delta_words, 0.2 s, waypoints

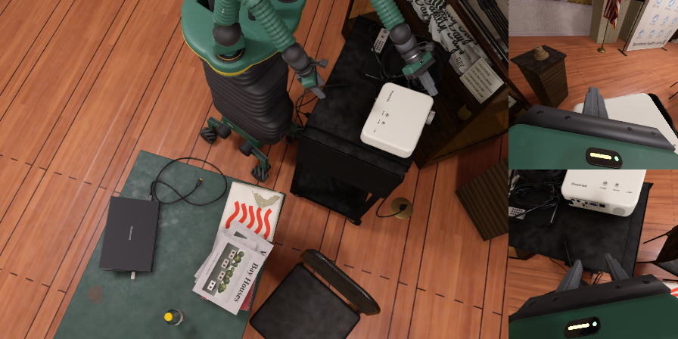R 248 1350 859, 50 87 0, 2 -1 -100, 52. L 671 1322 825, 57 52 -64, -76 4 -65, 0. Base. Camera 1819, -1 93 36, 100 1 0

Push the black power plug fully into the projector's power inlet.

R right 47 down 31 away 37 tipnear 1 tipright 4 L right 34 down 12 near 7 tipaway 1 ccw 7 tipleft 4 open 1 B500500500
